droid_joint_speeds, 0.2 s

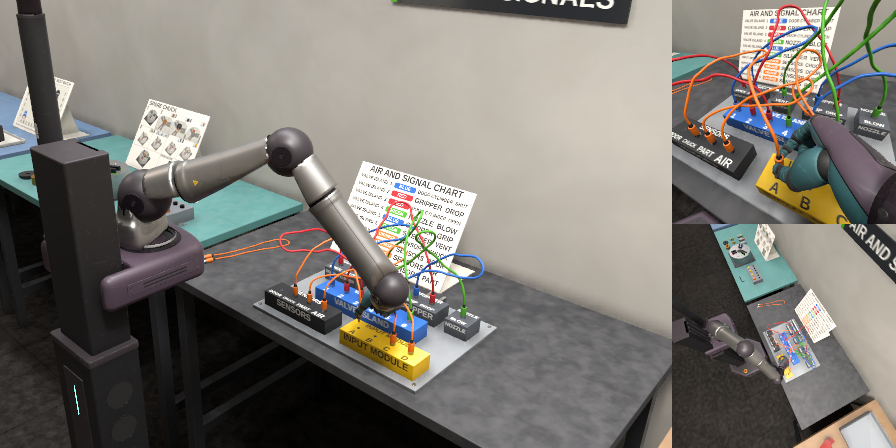R joints 60 69 -6 71 -125 -75 90, 403 -343 908, -8 61 -79, 99 13 0, 1, tips 15 36 124, 16 60 125, 7 45 63, -11 43 56, -22 42 50. Torso joints 785. Base. Camera -658 -1202 1726, 68 61 -40, 67 -74 2

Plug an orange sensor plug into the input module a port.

[-0.01, 0.00, 0.00, 0.01, 0.00, 0.01, 0.00, 1.00, 0.000, 0.005, -0.005, 0.000, 0.000, 0.000, 0.000, 0.000, 0.000, 0.000, 0.000, 0.000, 0.000, 0.000, 0.000, 0.000, 0.000, 0.000, 0.00]
